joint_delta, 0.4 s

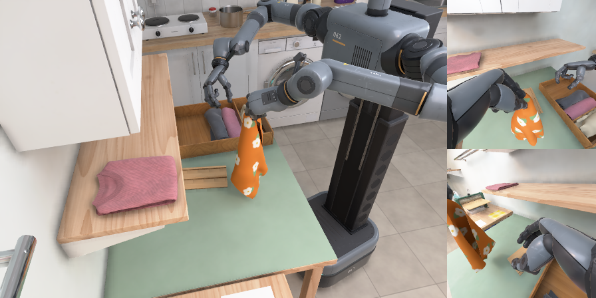R joints 3 88 -12 130 91 -31 45, 508 -203 1094, -6 66 -74, 100 10 0, 35, tips 17 21 124, 26 73 125, 6 73 125, -13 40 67. L joints 66 78 -56 128 91 -43 56, 519 41 1192, -22 -52 -83, -92 39 1, 0, tips 16 -42 124, 24 -54 126, 6 -50 124, -14 -43 56. Torso joints 748. Base. Camera 956 689 1699, -34 -69 -64, -88 47 -5

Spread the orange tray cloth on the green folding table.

R500500500500501500499501t500500500i500500500m500500500r500500500 L534487483508437440530500t503483494i499510497m500506497r500500500 B500500500
